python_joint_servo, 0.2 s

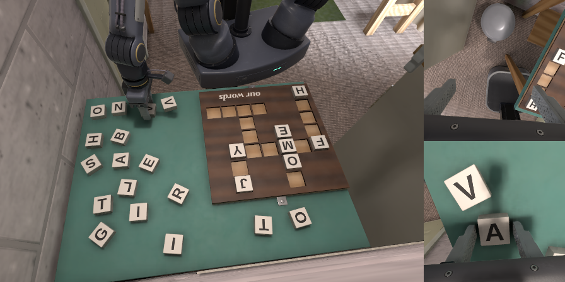R joints 35 2 -19 127 -19 36 -107, 213 -441 21, 0 0 -100, 92 -39 0, 53. L joints -17 25 -7 73 -17 87 12, 501 200 244, 0 0 -100, 0 -100 0, 110. Torso joints 482. Base. Camera 697 -434 615, -44 20 -88, 38 92 1
right.servo_j([0.604, 0.037, -0.335, 2.220, -0.329, 0.625, -1.861])
right.gripper.move(0.053)
left.servo_j([-0.297, 0.432, -0.115, 1.267, -0.296, 1.517, 0.218])
left.gripper.move(0.110)
torso.move(0.482)
base.move(0.000, 0.000, 0.000)

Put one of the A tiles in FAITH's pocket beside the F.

right.servo_j([0.604, 0.042, -0.335, 2.222, -0.329, 0.617, -1.858])
right.gripper.move(0.035)
